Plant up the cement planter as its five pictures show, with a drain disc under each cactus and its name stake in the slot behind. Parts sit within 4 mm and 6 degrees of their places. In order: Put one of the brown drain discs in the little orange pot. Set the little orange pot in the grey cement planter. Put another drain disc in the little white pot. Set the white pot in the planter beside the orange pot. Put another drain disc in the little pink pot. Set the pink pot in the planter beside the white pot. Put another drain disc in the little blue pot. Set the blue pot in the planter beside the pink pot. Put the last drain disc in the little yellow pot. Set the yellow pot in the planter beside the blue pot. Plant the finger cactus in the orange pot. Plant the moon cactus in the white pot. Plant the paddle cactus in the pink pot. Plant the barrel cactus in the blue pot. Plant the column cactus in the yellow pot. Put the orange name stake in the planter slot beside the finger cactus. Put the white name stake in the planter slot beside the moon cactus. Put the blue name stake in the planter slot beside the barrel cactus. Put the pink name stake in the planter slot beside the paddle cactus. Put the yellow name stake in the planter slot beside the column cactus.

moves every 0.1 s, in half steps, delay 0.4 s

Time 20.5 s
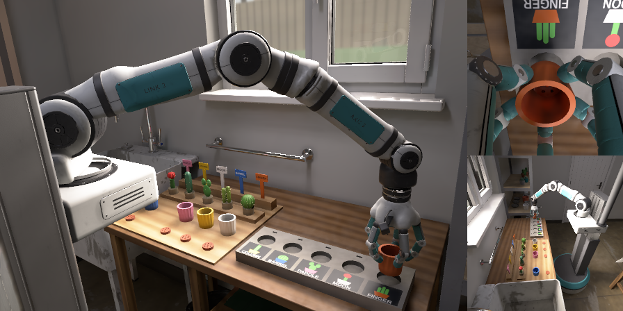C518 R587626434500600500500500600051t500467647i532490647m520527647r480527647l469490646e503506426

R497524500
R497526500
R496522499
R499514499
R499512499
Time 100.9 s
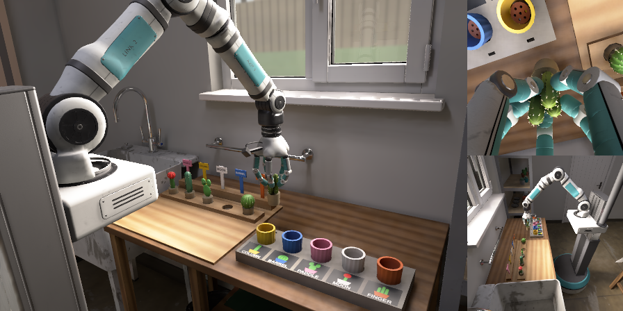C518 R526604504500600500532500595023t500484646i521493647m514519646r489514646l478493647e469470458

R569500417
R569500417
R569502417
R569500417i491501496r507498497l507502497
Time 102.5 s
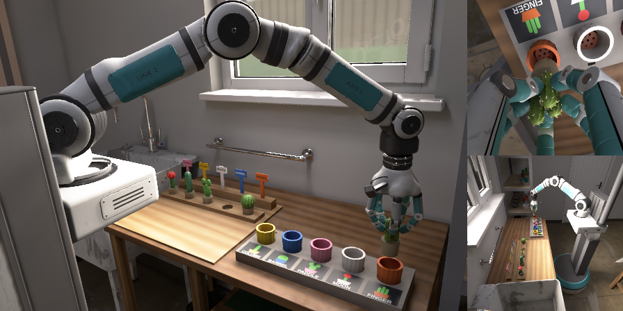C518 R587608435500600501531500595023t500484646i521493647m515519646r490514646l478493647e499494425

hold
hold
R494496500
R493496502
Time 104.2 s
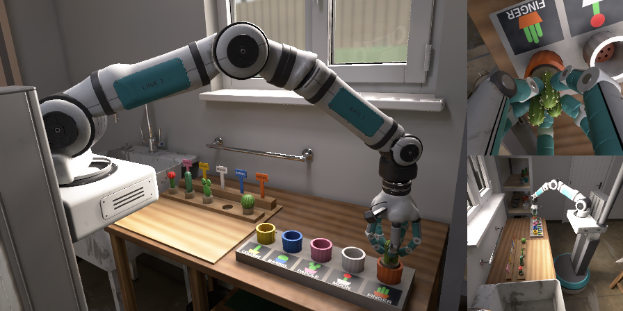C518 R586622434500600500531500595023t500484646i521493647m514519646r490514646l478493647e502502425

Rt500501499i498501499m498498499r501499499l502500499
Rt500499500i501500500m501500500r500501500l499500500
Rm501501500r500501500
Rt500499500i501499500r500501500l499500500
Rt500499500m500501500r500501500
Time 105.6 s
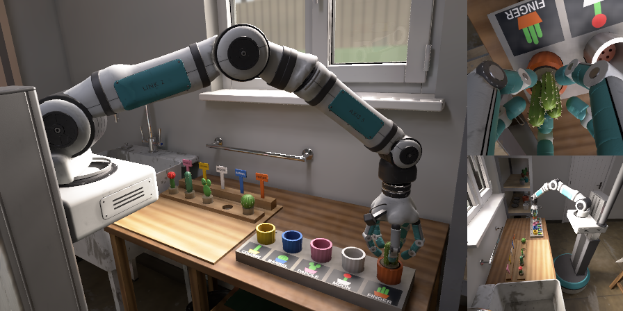C518 R586623434500600500531500595044t500472647i529490647m519527647r484523646l470490647e502503425

hold
R497474500t500498500i501500500m501501500r499501500l499500500
R496448502m501501500
R489424509
R475416521
R454440544500498500500i501500500
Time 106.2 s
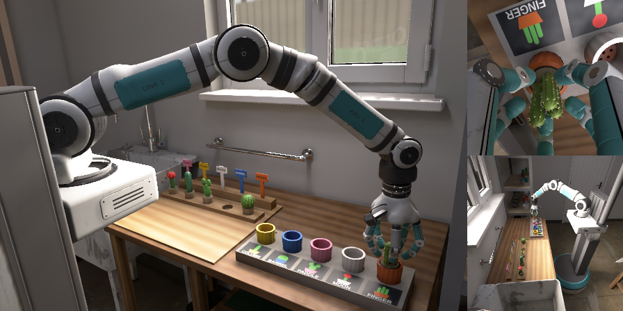C518 R586623434500600500531500595044t500470647i529491647m518524647r482525646l471491647e502503425

R433474564500496500500
R425494575499494501500
R424498574
R424500574501496501500
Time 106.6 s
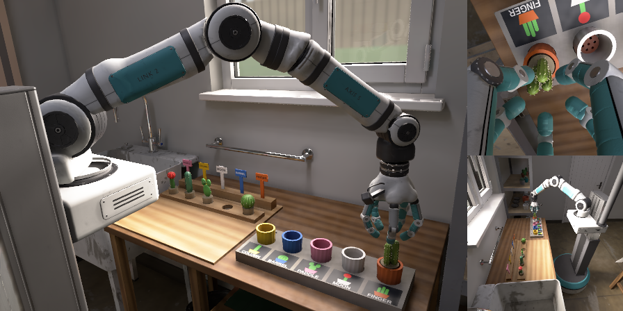C518 R584609436500600500530500595047t500468647i529490647m518525647r482525646l470490647e498492426

R422500575501494501500
R422500575
R424500574500496500500
R424500574500496500500
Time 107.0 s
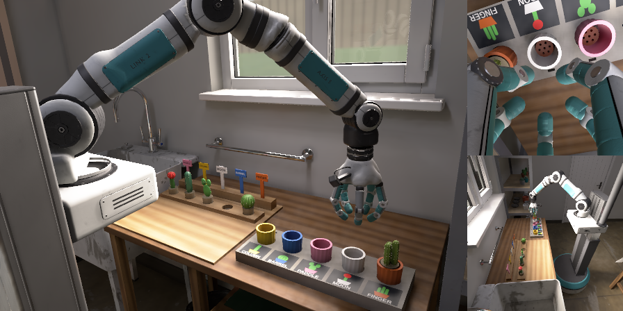C518 R569606452500600499528500596047t500468647i530490647m518525647r482525646l470490647e490481433

R424500574501496501500
R424500574501496501500
R425500575500496500500
R425500575500496500500
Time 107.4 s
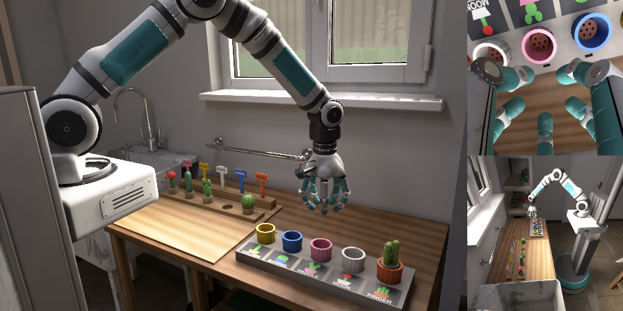C518 R552606468500600500524500597047t500468647i530490647m518525647r482525646l470490647e482474441

R424500574501496501500
R425500572501494501500
R425500572
R427500574503496500500
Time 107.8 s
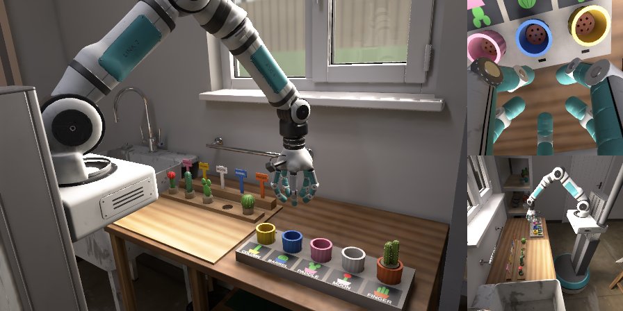C518 R535607485500600499521500598047t500468647i530490647m518525647r482525646l470490647e474470450

R424500574501496501500
R424500574500496500500
R427500574500496500500
R427500574501496501500
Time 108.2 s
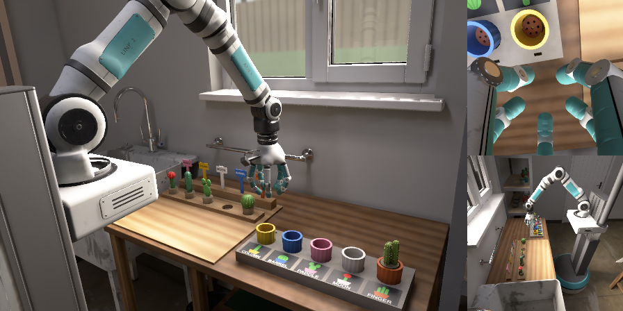C518 R518607501500600500518500598047t500468647i530490647m518525647r482525646l470490647e466468458

R425502572501494501500
R425502572
R428500572501496501500
R428500572501496501500
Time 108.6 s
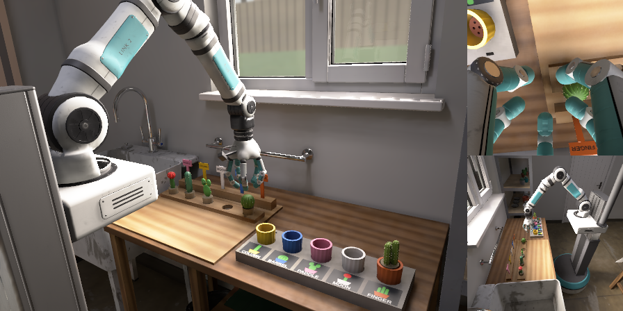C518 R501607518501600499515500599047t500468647i530490647m518525647r482525646l470490647e458468466

R425500572501496501500
R425500572501494501500
R427500574
R428500572500496500500
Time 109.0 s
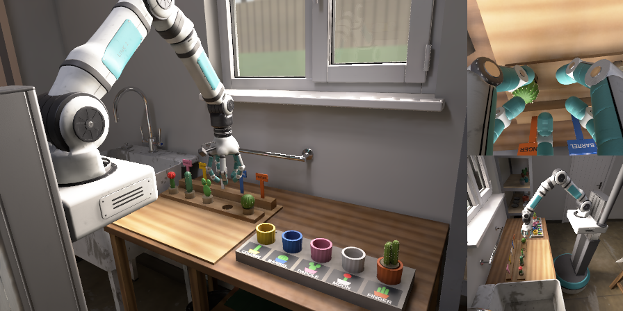C518 R484608535500600500511500599047t500468647i530490647m518525647r482525646l470490647e450470474

R428500572500496500500
R426500571501496501500
R426500571503496500500
R427500574503496500500
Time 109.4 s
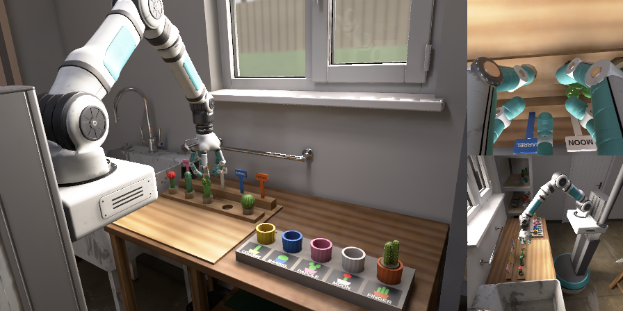C518 R467609551500600500508500600047t500468647i530490647m518525647r482525646l470490647e442475482

R427500574501494501500
R428500572
R428500572501496501500
R430504566501496501500
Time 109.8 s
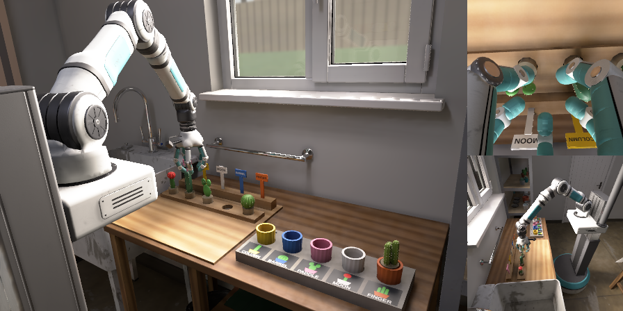C518 R451609568501600500505500600047t500468647i530490647m518525647r482525646l470490647e434482490

R439512558503496500500
R465524535
R488532510
R501520499500500500500
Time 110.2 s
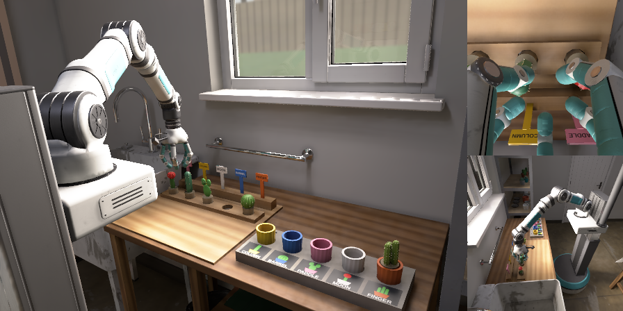C518 R434610585500600500502500600047t500468647i530490647m518525647r482525646l470490647e426494498

hold
hold
hold
R501498496
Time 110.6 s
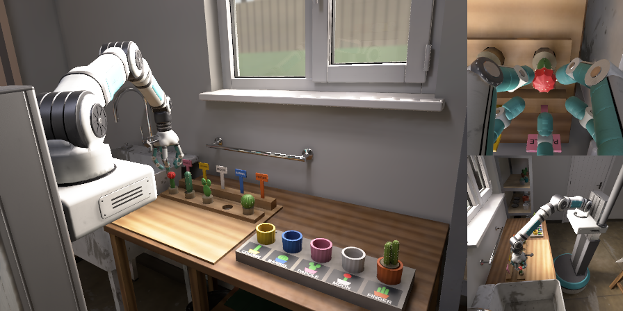C518 R425615593500600500500500600047t500468647i530490647m518525647r482525646l470490647e421505502

R501500496
R503508497
R504518498
R503528497
R503532497501500501500
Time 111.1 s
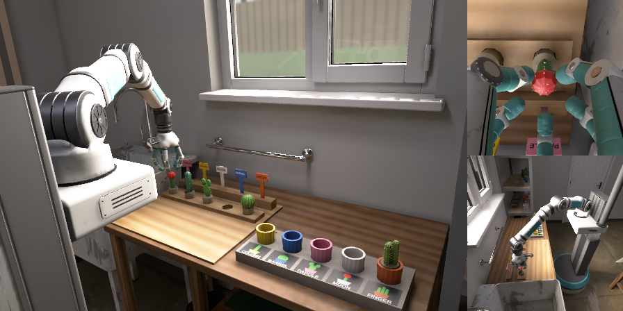C518 R425616593500600500500500600047t500468647i530490647m518525647r482525646l470490647e421506502

R501528499
R500522497
R498512496
hold
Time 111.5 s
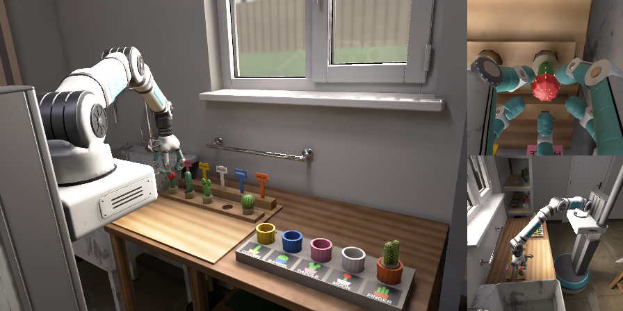C518 R426620593500600500500500600047t500468647i530490647m518525647r482525646l470490647e422509503

hold
hold
hold
R503496497
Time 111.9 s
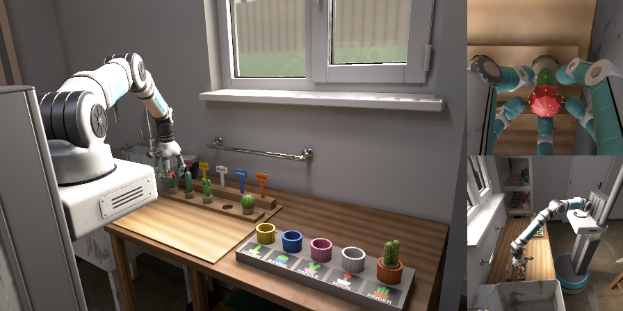C518 R426625593500600500500500600047t500468647i530490647m518525647r482525646l470490647e422513504

R504496496
hold
R501498496
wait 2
Rt500503500i496501500m498497500r501498500l503501500
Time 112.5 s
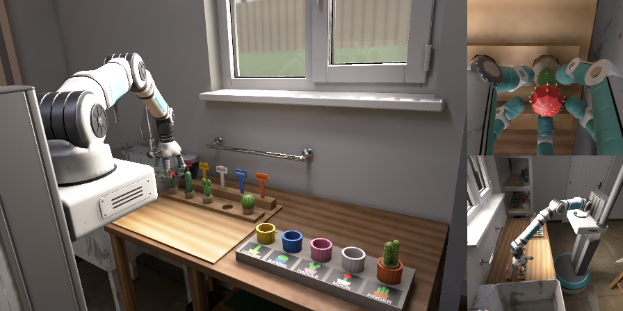C518 R426625593500600500500500600047t500468647i530490647m518525647r482525646l470490647e422512504

Rt500505500i494502500m497496500r502497500l505501500
Rt500505500m497496500
Rt500505500i494502500m497496500r503497501l505502500
Rt500505500i494502500m497496500r503497501l505502500
Rt500505500i494502500m497495500r503496500l505502500
Rt500505500i494502500m497495500r503495500l505502500
Rt500505500i498500499m499499499r504495499l501500499
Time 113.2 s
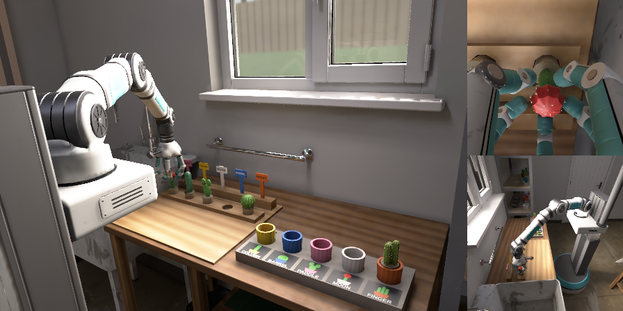C518 R426625593500600500500500600040t500473647i526492647m516522647r483523646l474491647e422512504

Rt500502499i495502497m497496498r503496498l505501498
Rt500505497i490503494m494492495r505493495l509503495
R500486497
R500464497i491503496
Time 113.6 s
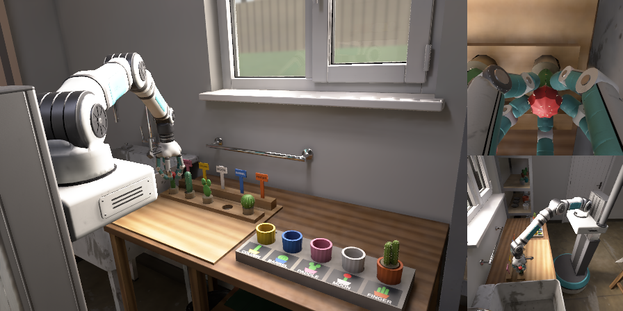C518 R426625593500600500500500600031t500478647i521493648m514519648r486520648l478493648e422512504

R501442484
R505430459
R514438434
R523466413
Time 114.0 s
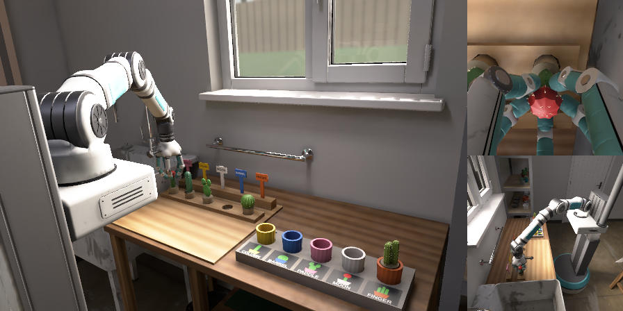C518 R426624593500600500500500600029t500479647i520493647m513518647r486519646l479493647e422512504

R537488404
R556492410
R570492418
R575492422
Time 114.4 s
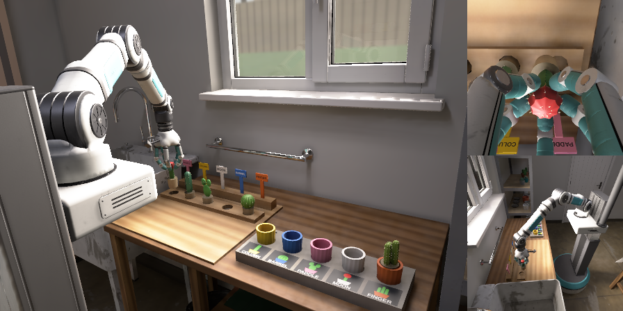C518 R428611583500600501500499600029t500479647i520493647m513518647r486519646l479493646e423495498

R576492423
R576492426
R576492426
R578492425
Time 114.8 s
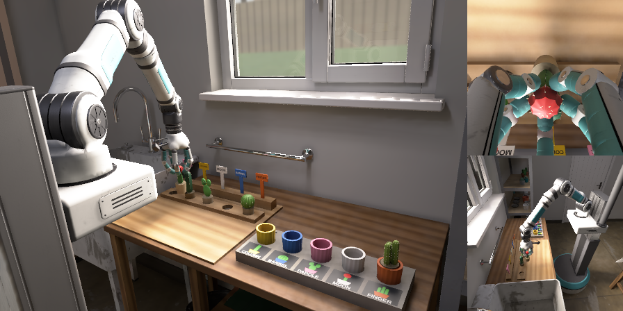C518 R442610564500600501500499600029t500479647i520493647m513518647r486519646l479493646e429480489

R578492425
R578492425
R578492425
R576494426
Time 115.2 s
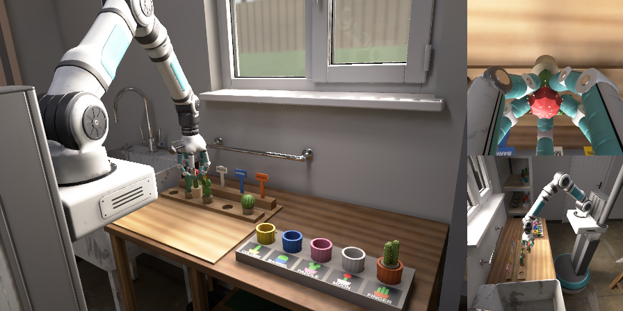C518 R459609548500600501500499600029t500479647i520493647m513518647r486519646l479493646e437472482

R576492426
R576492423
R578492425
R576494426
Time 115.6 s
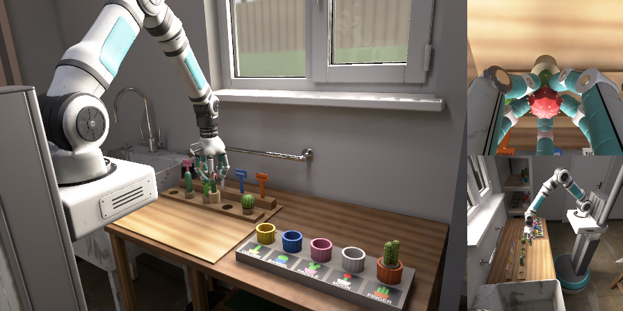C518 R476608532499600501500499600029t500479647i520493647m513518647r486519646l479493646e446468474

R576494426
R578492425
R576492423t500506497m495493496r504494497
R575492425
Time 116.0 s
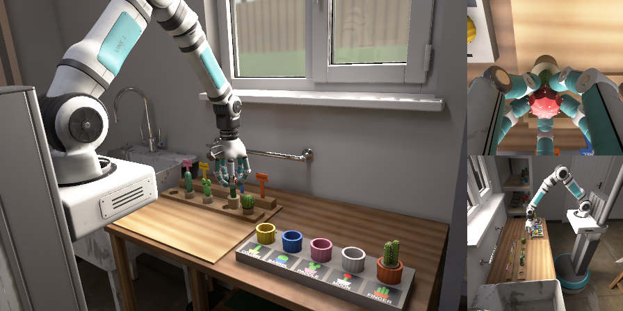C518 R494607516499600501500499600029t500479647i520493647m513518647r486519646l479493646e454465466

R576494426
R576494426499500499500
R576492426
R576492426
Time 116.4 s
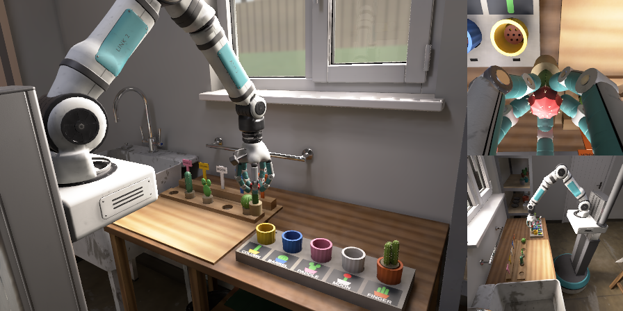C518 R511605500499600501500499600029t500479646i520493647m513518647r486519646l479493646e462464457

R576494426
R576494426
R573492426
R575492428
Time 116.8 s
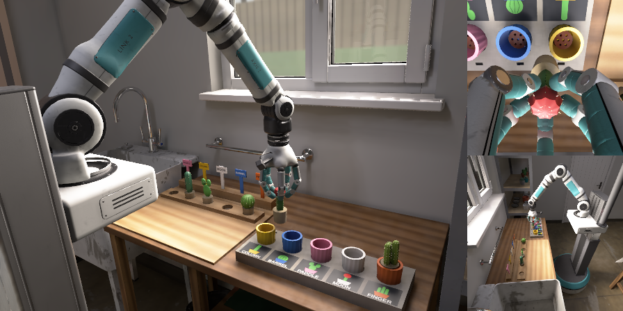C518 R528604484500600501500499600029t500479646i520494647m513518647r486519646l479493646e469465449

R575492428
R576494426
R573494426
R569496431
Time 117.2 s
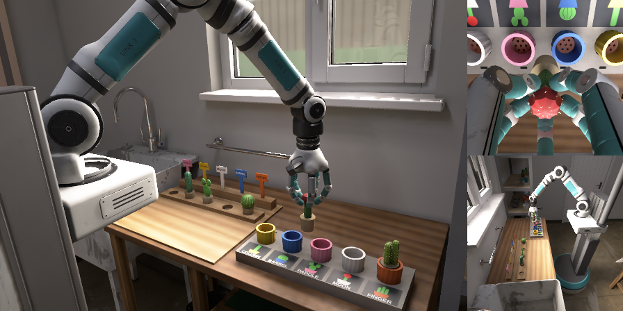C518 R546603468500600501500499600029t500479646i520494647m513518647r486519646l479493646e477469442

R554504447
R529522472
R507526490
R499512499
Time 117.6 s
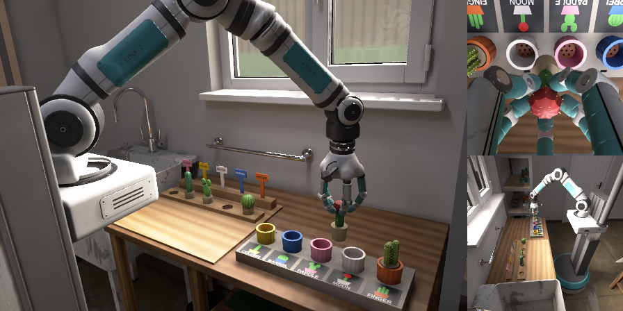C518 R563602452499600501500499600029t500479646i520494647m513518647r486519646l479493646e485475434

R497500500
hold
hold
hold
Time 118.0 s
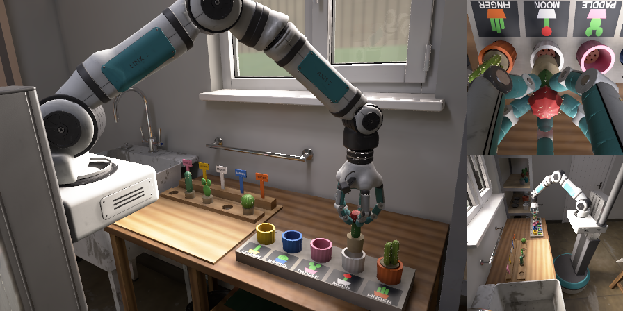C518 R569607447500600500500500600029t500479646i520494647m513518647r486519646l479493646e490481431

hold
R496496502
R494496503
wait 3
R497514497
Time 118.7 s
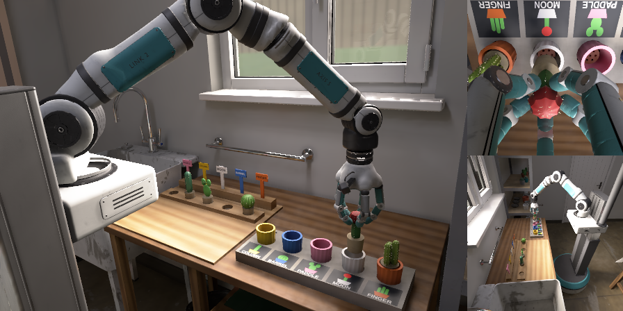C518 R569607447500600500500500600029t500479646i520494647m513518647r486519646l479493646e490481431

R496530496
R497542497m496492496r505495497l507503497
R497544500
R497536500
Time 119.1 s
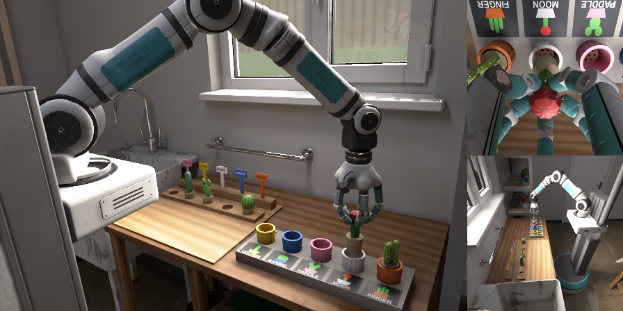C518 R569607447500600500500500600029t500479646i520494647m513518647r486519646l479493646e490481431

R497524500
R497510500
hold
hold
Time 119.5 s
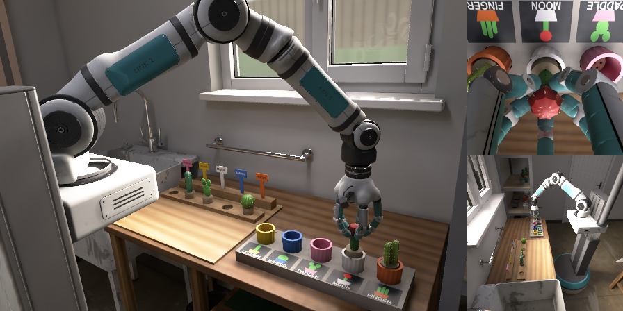C518 R569617447500600500500500600029t500479646i520493647m514518647r487520646l479493646e493486432

Rt500504498i494503497m496495497r503495498l506502498
Rt500501499i498501499m499498499r501498499l502501499
Rt500499500i501500500m501500500r500501500l499500500
Rr500501500
Rt500499500i501500500m500501500r500501500l499500500
Rt500499500m500501500r499501500l499500500
Rt500497500i503499500m502503500r498502500l497499500
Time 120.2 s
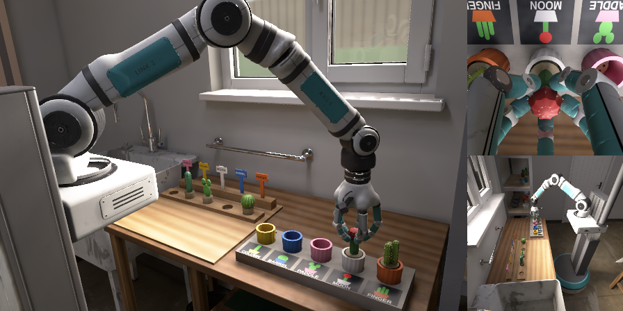C518 R569619447500600500500500600031t500478646i521493647m514519647r486520647l478493647e494488432

Rt500496500i504499500m502503500r497503500l496499500
Rt500496500i505498500r498502500l497499500
Rr499500500l498499500
hold
Rt500499500
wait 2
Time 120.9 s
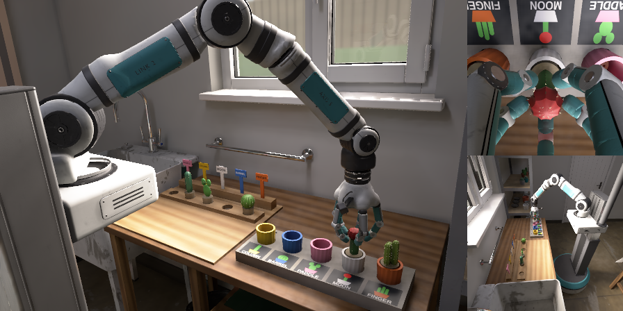C518 R569619447500600500500500600039t500474646i525492647m516522647r484523647l474492647e495488432

R497474497t500497500i503499499m502503499r498502500l497499500
R494452503t500495500i504499499m503504499r497504500l495498500
R477446522m502504500
R457456547i503499500
R443472565
R434490575
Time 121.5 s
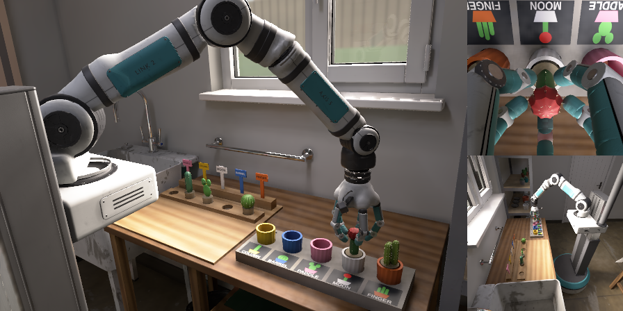C518 R569617447500600500500500600041t500472646i527491647m517523647r483523647l473492647e494486432

R430498579
R430500579
R431500578
R431498578
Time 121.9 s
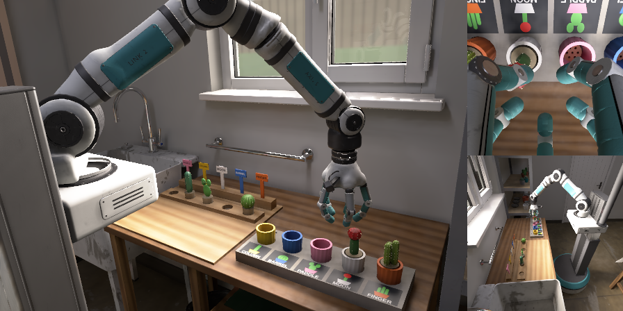C518 R561608456500600500500500600049t500467646i531490646m519526647r481527647l469490647e487477436

R431498578
R431498578
R431500578
R431500578
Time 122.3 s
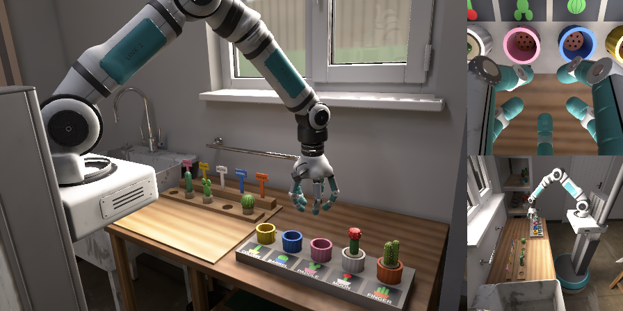C518 R545608473500600500500500600050t500467646i531490646m519526647r481527647l468490647e480473444

R432498576
R432498576
R431498578
R431500578
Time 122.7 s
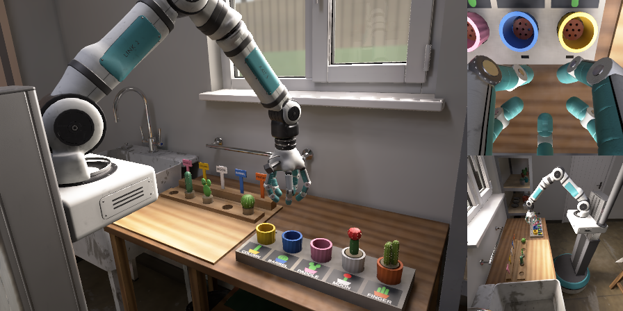C518 R530608491500600500500500600050t500467646i531490646m519526647r481527647l468490647e473470453

R432500576
R432498576
R434498578
R434498578
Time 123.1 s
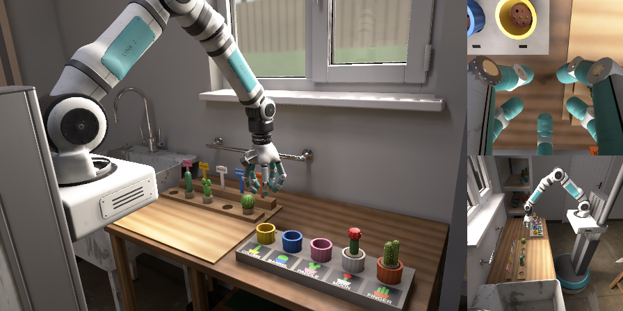C518 R515608508500600500500500600050t500467646i531490646m519526647r481527647l468490647e465470462

R432500576
R432498576
R434498578
R432498576
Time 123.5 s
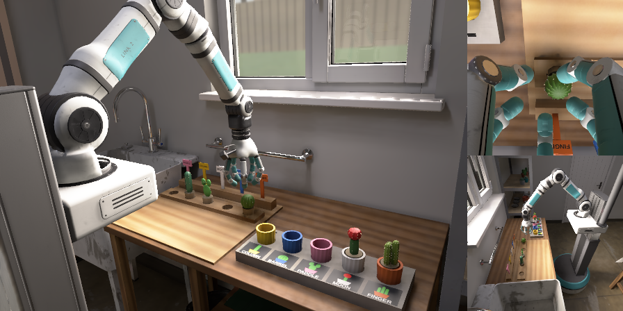C518 R499609526500600500500500600050t500467646i531490646m519526647r481527647l468490647e458471470

R434498575
R435500573
R439504572
R446512562
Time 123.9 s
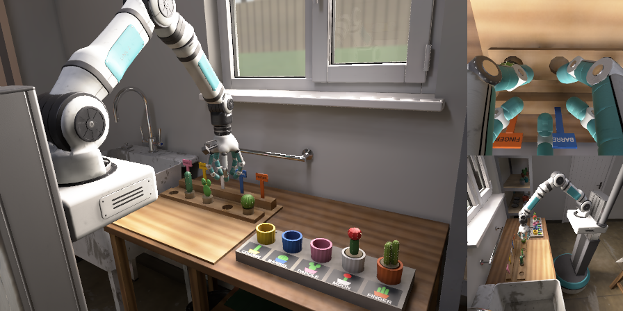C518 R484609543500600500500500600050t500467646i531490646m519526647r481527647l468490647e450475479

R467524535
R489530509
R500520500
hold
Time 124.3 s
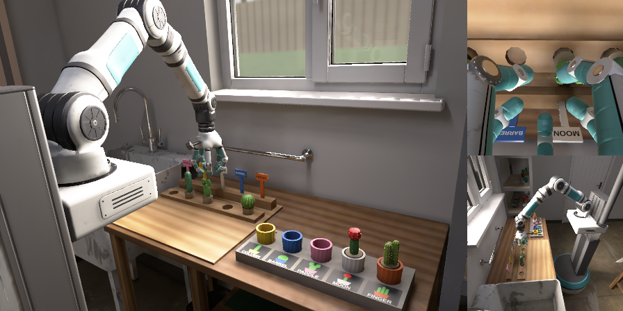C518 R469609560500600500500500600050t500467646i531490646m519526647r481527647l468490647e443481487

hold
hold
hold
R501498496
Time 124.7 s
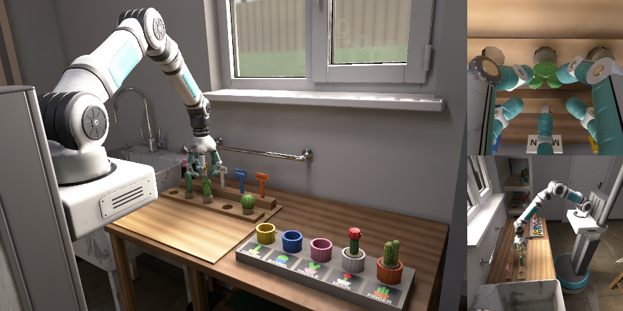C518 R465615566500600500500500600050t500467646i531490646m519526647r481527647l468490647e441486491

R503498494
R503498494
hold
hold
R501510499
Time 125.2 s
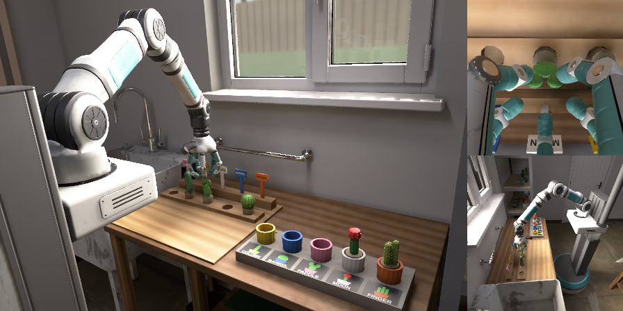C518 R465615565500600500500500600050t500467646i531490646m519526647r481527647l468490647e441486491

R501524501
R500536500
R501540499
R501544496
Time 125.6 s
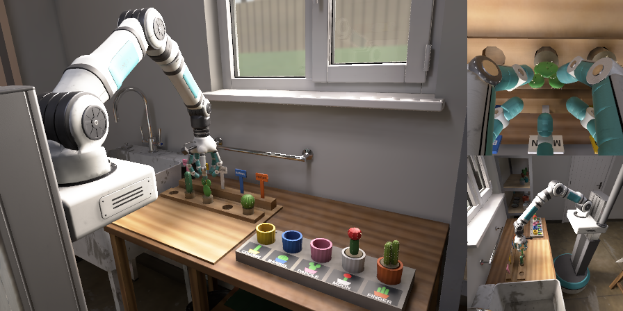C518 R465615565500600500500500600050t500467646i531490646m519526647r481527647l468490647e441486490

R500544497
R500536497
R500526497
R500512497
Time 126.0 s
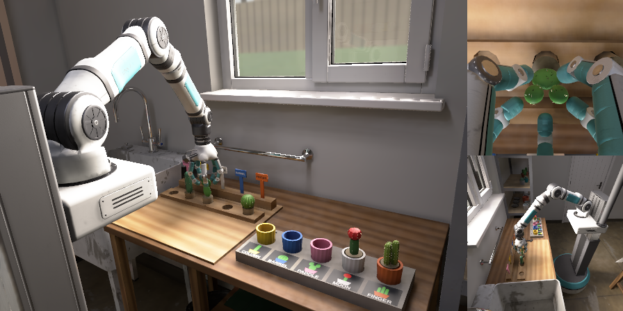C518 R465624566500600500500500600050t500467646i531490646m519526647r481527647l468490647e442491493

hold
hold
Rt500501500i499500500m499498500r501498500l502501500
Rt500504500i496501500m497496500r503496500l505502500
